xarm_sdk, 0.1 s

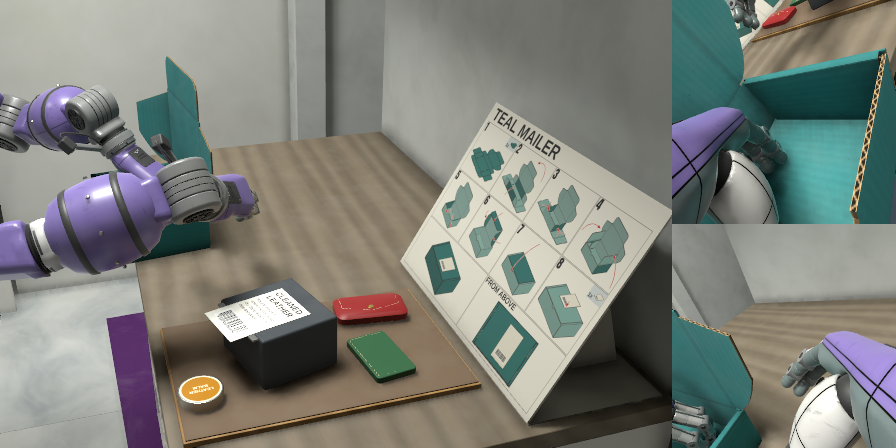R 595 -214 119, -25 73 -64, 95 32 -1, 80, tips 15 -1 125, 21 94 125, 4 94 125, -13 95 122. L 518 -26 17, 1 0 -100, -79 62 -1, 79, tips 15 1 125, 22 -94 126, 4 -93 125, -12 -95 122. Base. Camera 452 -1327 633, 27 86 -44, 95 -30 0
right.set_servo_cartesian([595.0, -214.4, 119.4, -179.4, -50.5, 108.4])
right.set_gripper_position(706)
right.move_thumb(15.1, -0.5, 124.6)
right.move_index(21.0, 94.2, 125.2)
right.move_middle(4.1, 94.1, 125.4)
right.move_ring(-12.6, 94.8, 122.0)
left.set_servo_cartesian([518.4, -25.9, 16.6, -179.5, 0.4, -128.1])
left.set_gripper_position(703)
left.move_thumb(15.2, 0.9, 124.5)
left.move_index(21.6, -94.3, 126.0)
left.move_middle(4.0, -92.7, 124.9)
left.move_ring(-12.3, -94.5, 121.6)
base.move(0.0, 0.0, 0.0)

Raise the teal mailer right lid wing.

right.set_servo_cartesian([595.2, -214.6, 119.0, -179.7, -50.1, 108.5])
right.set_gripper_position(705)
right.move_thumb(15.3, 0.3, 124.7)
right.move_index(20.9, 94.3, 124.9)
right.move_ring(-12.6, 94.9, 122.0)
left.set_servo_cartesian([516.3, -24.6, 6.8, -180.1, 0.1, -128.1])
left.set_gripper_position(712)
left.move_thumb(15.1, 0.3, 124.7)
left.move_index(21.9, -93.9, 126.0)
left.move_middle(4.6, -95.8, 125.9)
left.move_ring(-12.2, -94.7, 121.6)
base.move(0.2, 0.0, 0.0)
